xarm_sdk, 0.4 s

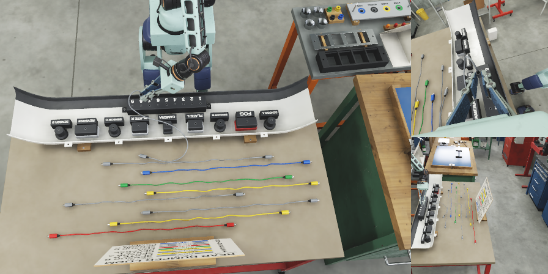R 385 -127 146, 0 -68 -73, -100 1 0, 14. Base. Camera 1132 -18 1397, -41 8 -91, 8 100 5
arm.set_servo_cartesian([384.7, -126.5, 146.3, -179.6, -42.8, -90.7])
arm.set_gripper_position(83)
base.move(0.0, 0.0, 0.0)

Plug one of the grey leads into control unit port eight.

arm.set_servo_cartesian([380.7, -137.3, 105.1, -179.9, -44.6, -90.4])
arm.set_gripper_position(0)
base.move(0.1, 0.0, 0.0)
